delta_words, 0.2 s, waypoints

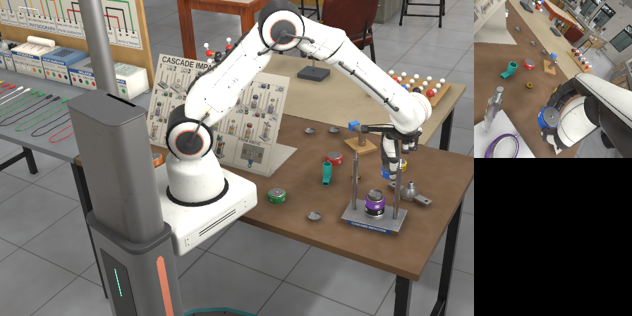R 392 956 1465, 3 100 1, 11 -1 99, 48, tips 21 32 176, 34 101 178, 9 101 178, -15 61 79, -31 60 72. Base. Camera 1083, -4 52 85, 100 7 0

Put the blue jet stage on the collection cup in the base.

R left 50 up 10 near 60 tipnear 1 ccw 18 tipleft 1 close 14t502512498i499493499m500494499r500501500l501499501 B501500500
